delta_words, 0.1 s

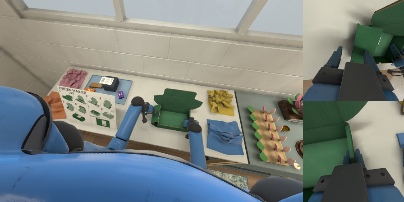R 293 877 332, 14 82 56, 98 -6 -17, 15. L -3 803 362, 34 93 12, 93 -32 -15, 68. Base. Head 13 60. Camera 905, 0 86 50, 100 0 0

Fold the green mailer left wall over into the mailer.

R right 1 down 9 near 1 tipaway 1 tipright 1 close 4 L right 32 up 3 near 5 tipaway 1 ccw 1 tipright 3 open 1 B500500500 E499500
